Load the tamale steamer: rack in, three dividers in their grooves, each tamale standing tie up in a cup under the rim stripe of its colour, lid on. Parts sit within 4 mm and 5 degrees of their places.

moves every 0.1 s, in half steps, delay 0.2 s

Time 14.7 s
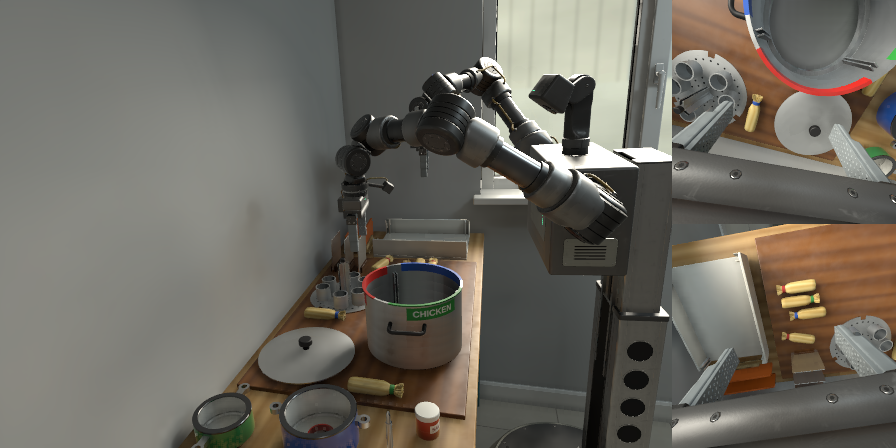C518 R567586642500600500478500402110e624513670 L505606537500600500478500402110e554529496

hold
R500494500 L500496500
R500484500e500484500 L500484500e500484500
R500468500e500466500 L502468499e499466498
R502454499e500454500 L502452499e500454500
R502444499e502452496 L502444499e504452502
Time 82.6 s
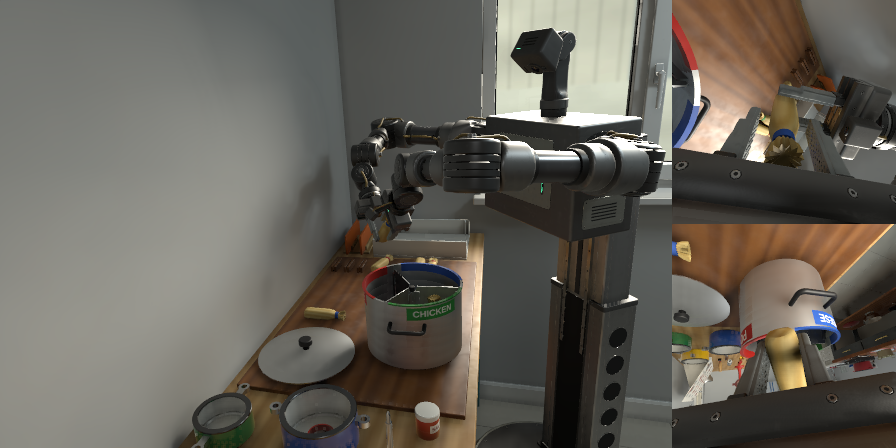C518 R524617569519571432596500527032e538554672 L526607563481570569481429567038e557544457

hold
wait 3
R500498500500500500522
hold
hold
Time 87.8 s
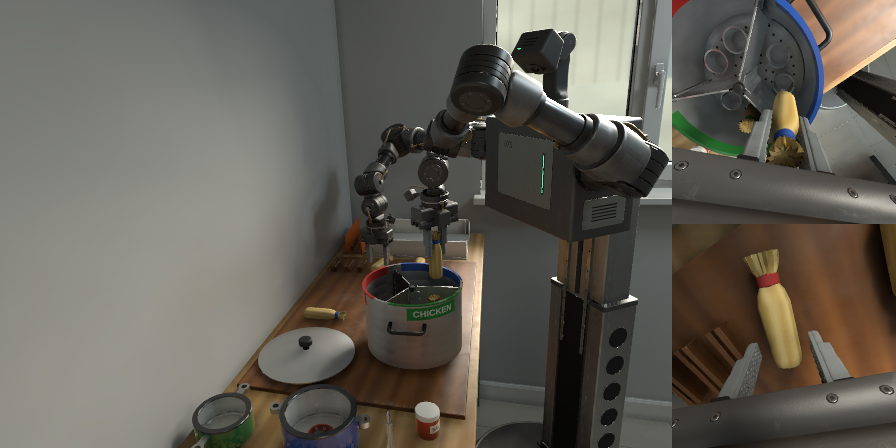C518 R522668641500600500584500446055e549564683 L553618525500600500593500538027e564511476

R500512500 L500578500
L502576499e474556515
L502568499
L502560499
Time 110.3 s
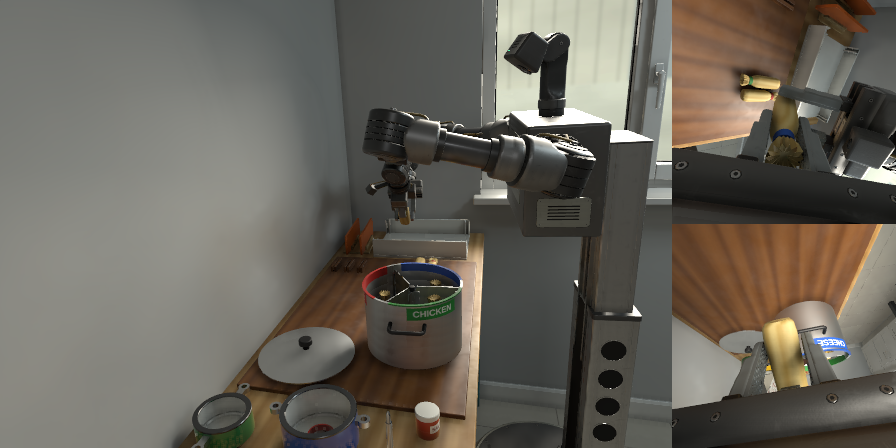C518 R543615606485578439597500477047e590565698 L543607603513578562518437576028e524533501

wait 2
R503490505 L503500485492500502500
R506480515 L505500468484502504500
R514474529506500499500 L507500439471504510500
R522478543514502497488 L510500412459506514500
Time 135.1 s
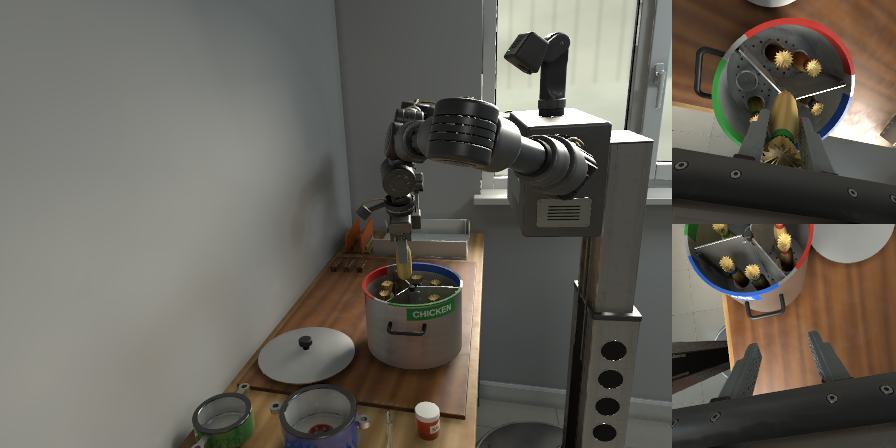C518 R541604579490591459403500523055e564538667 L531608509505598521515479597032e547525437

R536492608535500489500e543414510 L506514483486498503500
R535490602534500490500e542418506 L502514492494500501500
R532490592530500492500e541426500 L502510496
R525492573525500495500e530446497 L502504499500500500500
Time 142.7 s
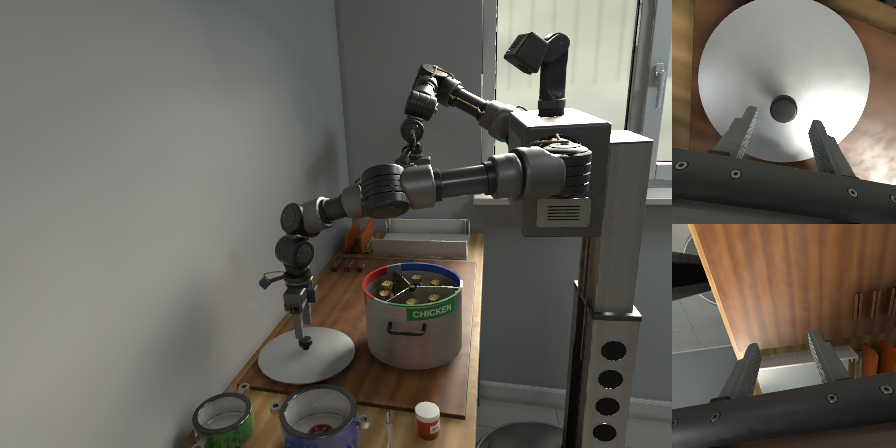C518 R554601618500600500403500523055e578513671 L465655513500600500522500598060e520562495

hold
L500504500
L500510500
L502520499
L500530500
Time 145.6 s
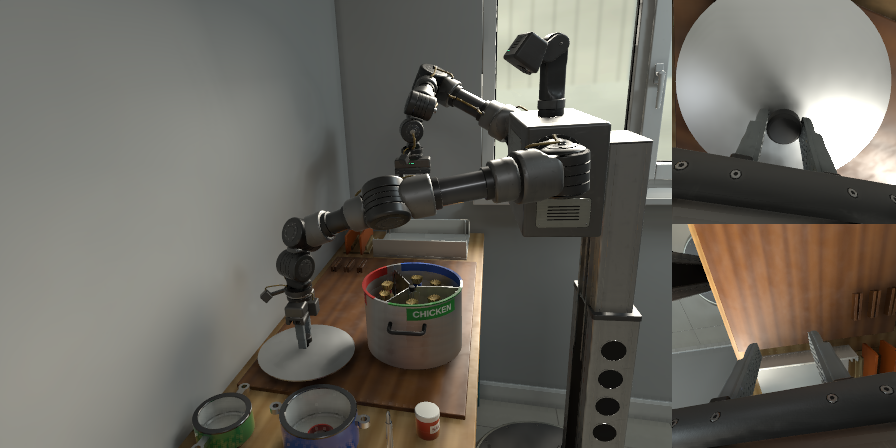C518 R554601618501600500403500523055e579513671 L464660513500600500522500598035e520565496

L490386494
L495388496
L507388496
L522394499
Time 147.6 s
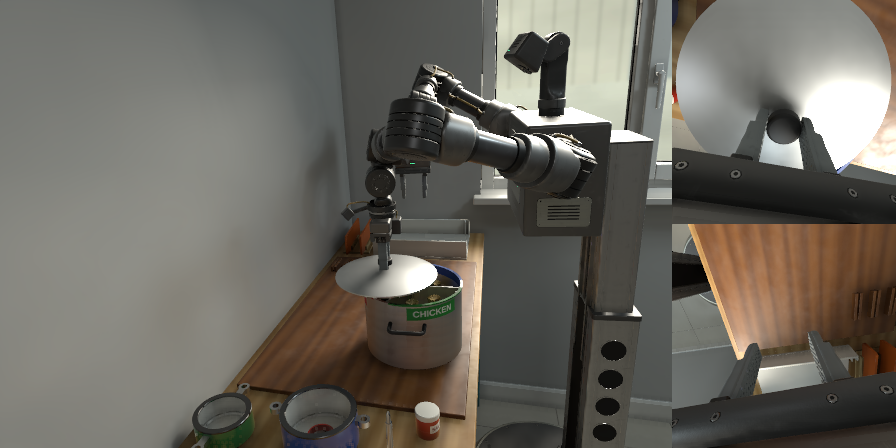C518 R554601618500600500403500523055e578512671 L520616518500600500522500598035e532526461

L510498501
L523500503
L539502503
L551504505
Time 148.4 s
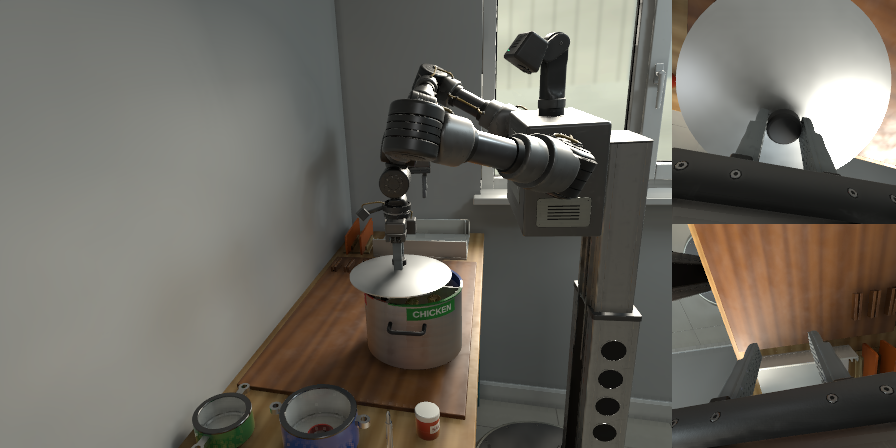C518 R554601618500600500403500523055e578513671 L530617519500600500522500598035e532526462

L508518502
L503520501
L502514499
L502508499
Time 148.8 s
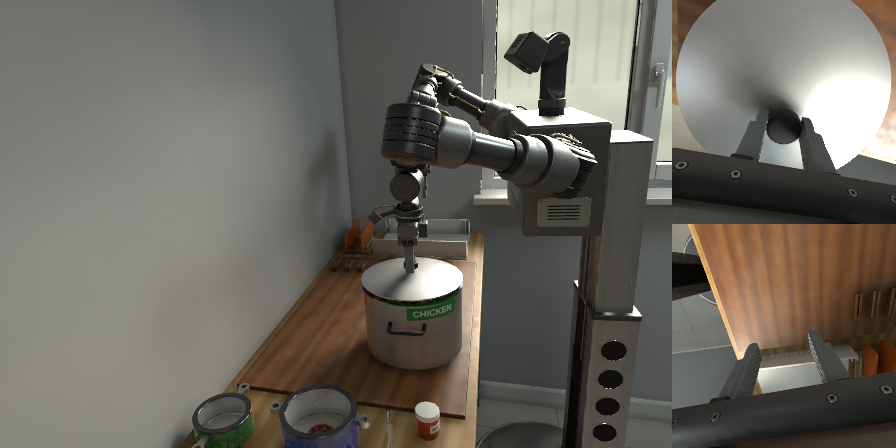C518 R554601618500600500403500523055e578513671 L536621519500600500522500598035e530529463

hold
L500500500
hold
hold
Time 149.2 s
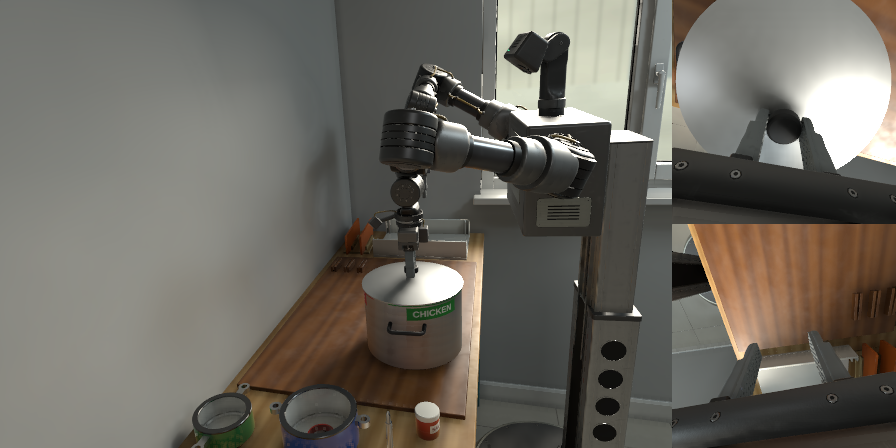C518 R554601618500600500403500523055e578512671 L536623519500600500522500598035e529530463

L500502500500500500521
Le501496502
hold
hold
L500498500
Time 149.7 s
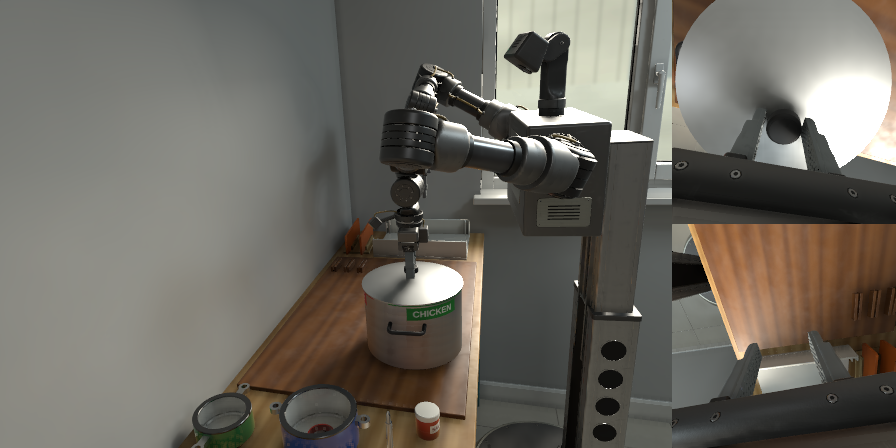C518 R554601618500600500403500523055e578513671 L536623519500600500522500598048e529530464

hold
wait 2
L500490500
L500478500
L500462496
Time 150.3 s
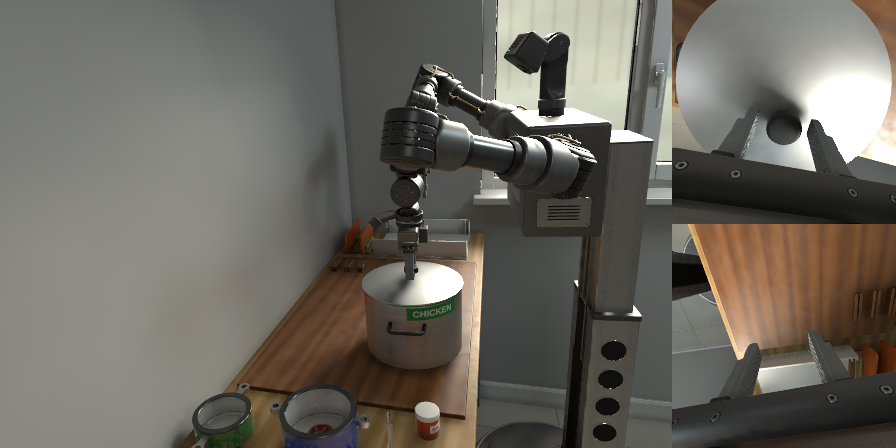C518 R554601618500600500403500523055e578513671 L536623519500600500522500598056e530530464

L499448487
L495446466e535458457
L488454442e547456441
L484464419e554472421
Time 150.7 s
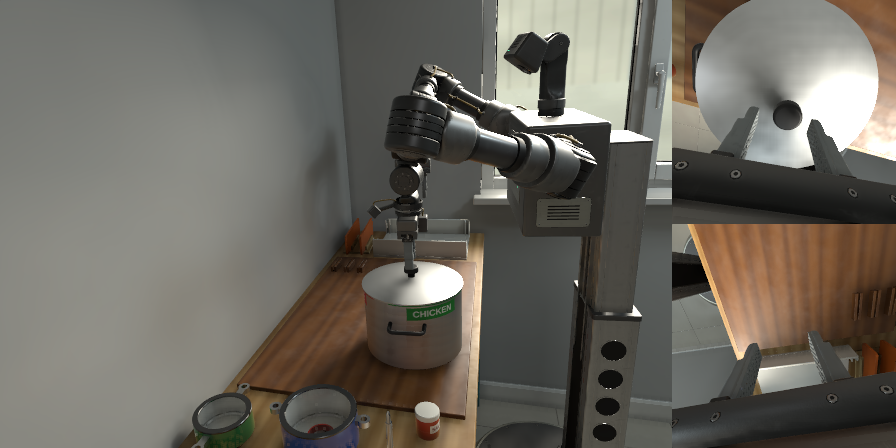C518 R554601618500600500403500523055e578513671 L535613516500600500522500598056e535523458

L481470405e557494410
L480474403e557506410
L479476411e558496428
L486482434e545490454
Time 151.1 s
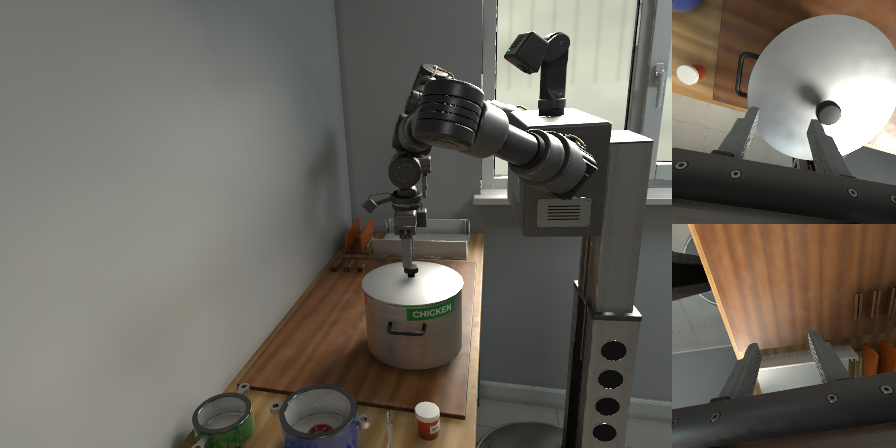C518 R554601618500600500403500523055e578513671 L531606498500600501522499598056e547520440

L492488461
L497494483
L498498497
hold
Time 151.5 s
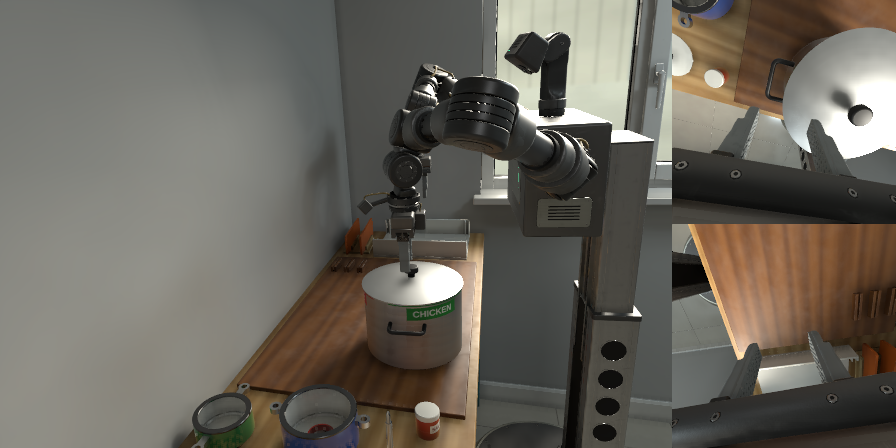C518 R554601618500600500403500523055e578513671 L529603488500600501522499598056e553519434

hold
hold
hold
hold
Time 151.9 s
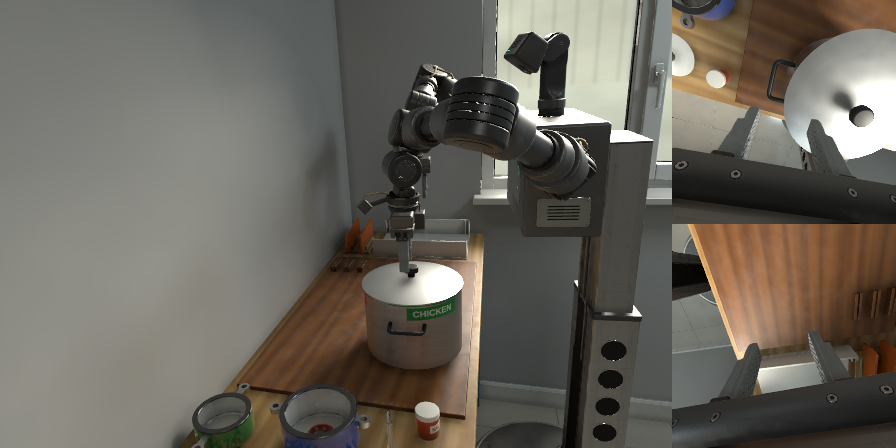C518 R554601618500600500403500523055e578513671 L529603487500600500522500598056e553519433

hold
hold
hold
hold
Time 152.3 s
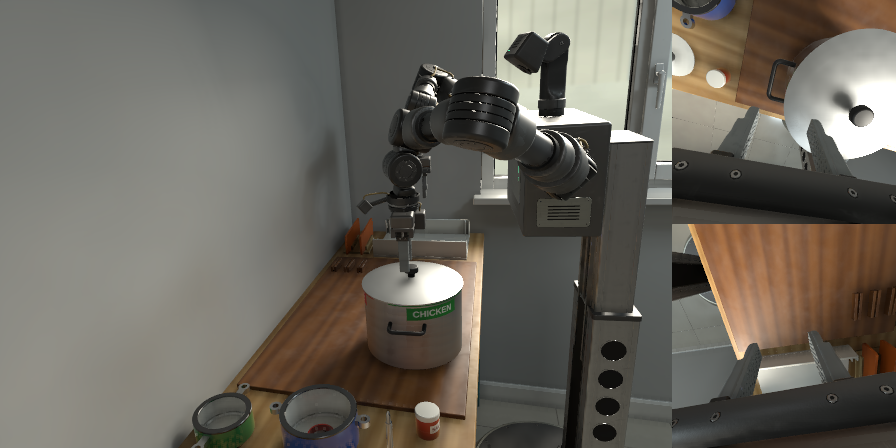C518 R554601618500600500403500523055e578513671 L529603488500600500522500598056e553519433

hold
hold
hold
hold
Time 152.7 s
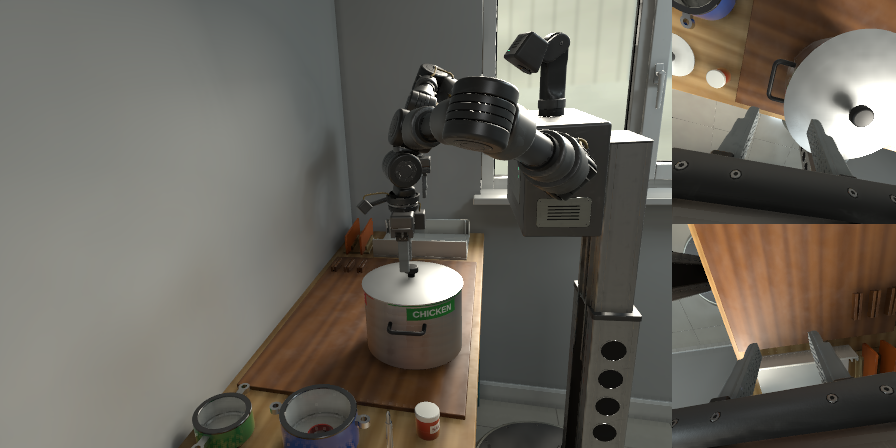C518 R554601618500600500403500523055e578513671 L529603488500600500522500598056e553519433

done
